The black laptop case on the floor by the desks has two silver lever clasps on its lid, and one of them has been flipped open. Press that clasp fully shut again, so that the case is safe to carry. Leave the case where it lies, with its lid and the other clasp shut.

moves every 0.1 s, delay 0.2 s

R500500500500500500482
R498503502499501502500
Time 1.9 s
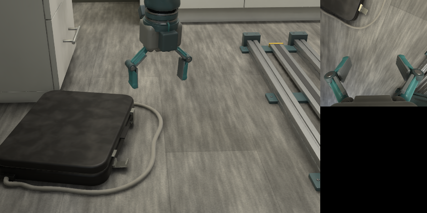C528 R499596466495600507592502539096e521534447

R496507505497502505500
R492514509495503510500
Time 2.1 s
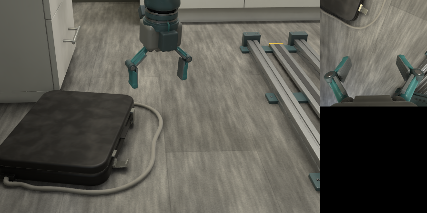C528 R499596466495600507592502539094e521534447

R489520513494505515500
R487525516493507518500
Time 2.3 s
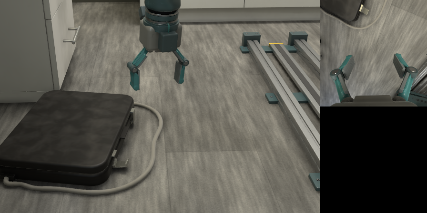C528 R498598467491599505592506538078e522535449

R485527518492508520500
R484529520492510521500
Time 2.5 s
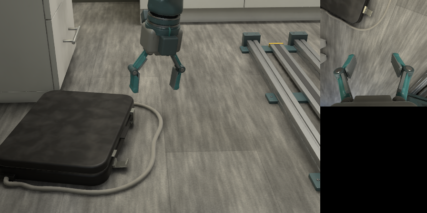C528 R497602469483598502592516535078e525539452

R484530520493511521500
R484531521494512521500
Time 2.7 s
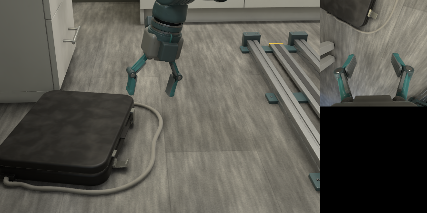C528 R494606472472596499592527530078e527544456

R484532521495512520500
R484533522495513519500
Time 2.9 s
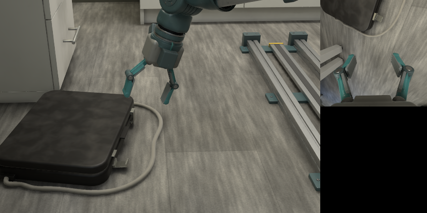C528 R492611475462592498590538523078e530550460

R484534522495514519500
R484536522496516518500
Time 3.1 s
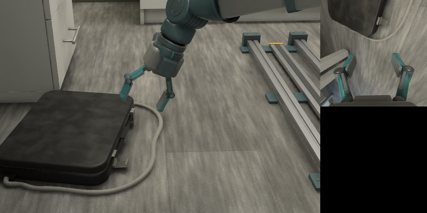C528 R489616478452588498587547516078e532556463

R484537523496517517500
R485535521497516515500
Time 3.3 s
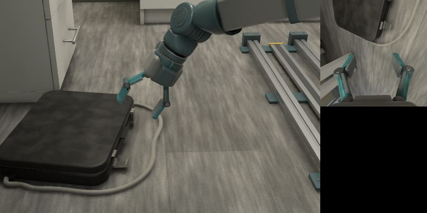C528 R487621481444583500582556508078e534564465

R487532519497515513500
R490526515498512510500
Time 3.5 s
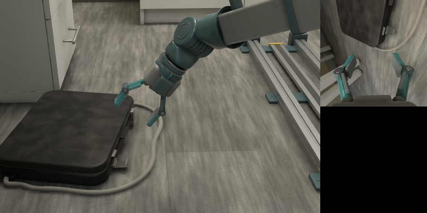C528 R484627485437578503578563500078e535571466

R493520512499510507500
R495513508500507505500
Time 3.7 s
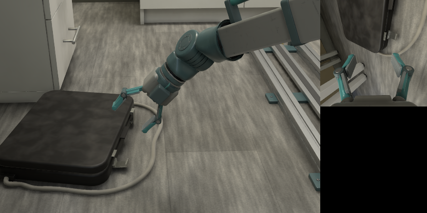C528 R482631487433574507573568493078e535577467

hold
hold
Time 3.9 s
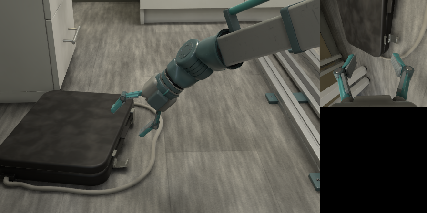C528 R481634489431572510571570490078e535581467

R499501501
hold
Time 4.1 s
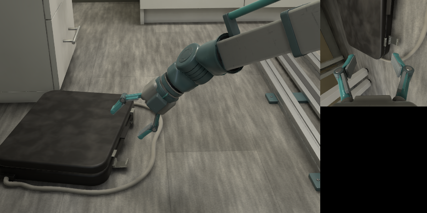C528 R481634489430571511570571489078e535582467

hold
hold
R500503500
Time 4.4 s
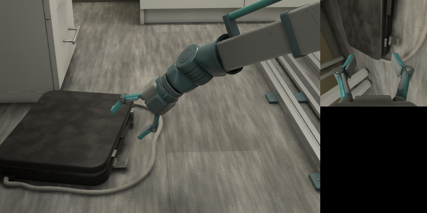C528 R481634489430571511570571489078e535582467

R500510500e500510501
R500519500e500519501
R500528500e500527501
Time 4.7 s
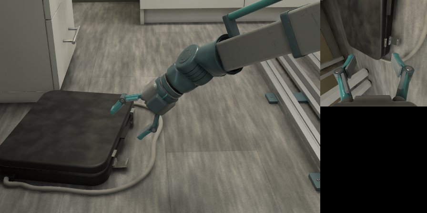C528 R481635489430571511570571489078e535583467

R500531500e500530501
R500529500e500529501
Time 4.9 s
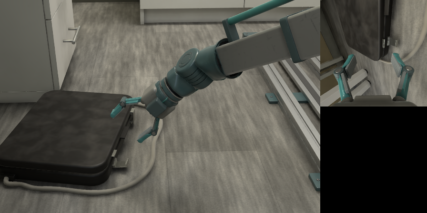C528 R481639489430571511570571489078e535586467

R500522500
hold
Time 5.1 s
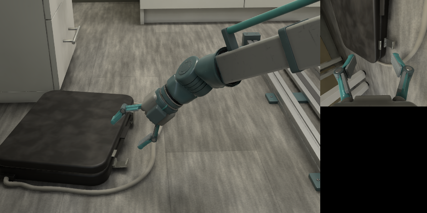C528 R481644490430571511570571489078e535591467

hold
hold
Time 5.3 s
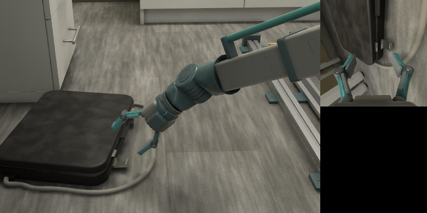C528 R481647490430571511570571489078e535594467

hold
hold
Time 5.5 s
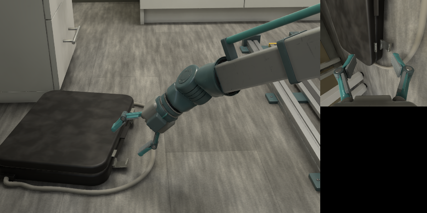C528 R481647489430571511570571489078e535594467

R497510501499499500500
R494520501
R491528502
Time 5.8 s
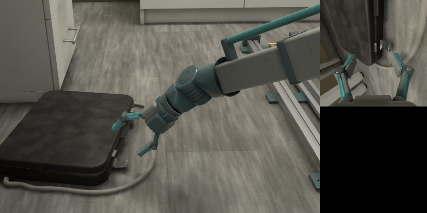C528 R481647490430571511570571489078e535595467

R490530502
R490526501
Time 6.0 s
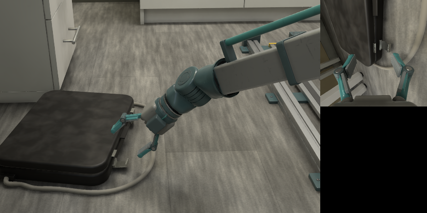C528 R480650490430571510570571489078e534598468

R491519501
R491511501
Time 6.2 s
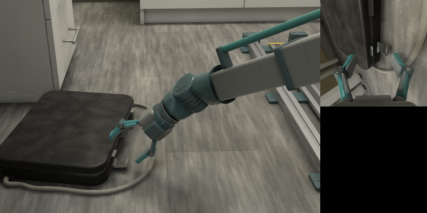C528 R478655490430571510570571489078e532602469

R491506501
R490502501500500499500
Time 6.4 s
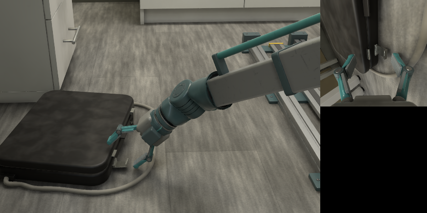C528 R477658490430571510570571489078e531604469

R490500501500500498500
R491496501500500496500
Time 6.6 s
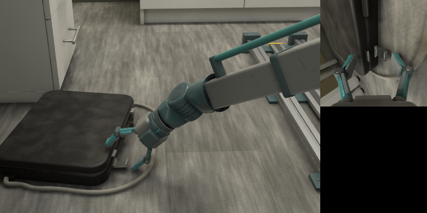C528 R476658490430571510570571489078e530605469

R493492501499499493500
R493489501499500490500
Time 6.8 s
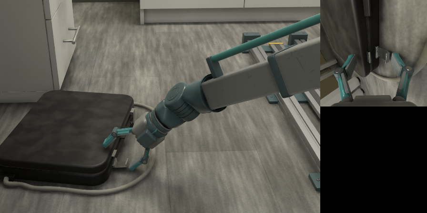C528 R474658491431571510571570489078e528604470

R491487502498500488485
R493490501498500487500
